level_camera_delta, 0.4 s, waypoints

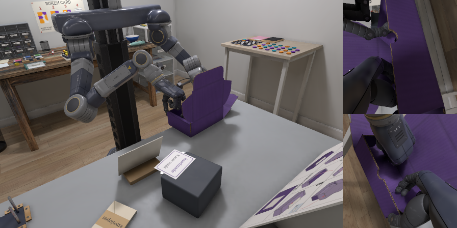R -5 423 744, 0 98 -18, 95 -5 -31, 46, tips 16 16 125, 24 77 126, 7 77 125, -10 40 66, -21 39 59. L 145 452 773, 59 75 -28, 39 3 92, 0, tips 17 -43 122, 23 -57 124, 9 -54 124, -10 -43 56, -22 -42 51. Base. Camera 473, -2 50 87, 100 5 0

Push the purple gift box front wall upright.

R493502496501490500514t499492499i500507500m499511500r500500500l500500500 L499508501502500501500t502475487i498511495m497513493r500500500l501501500 B500500500
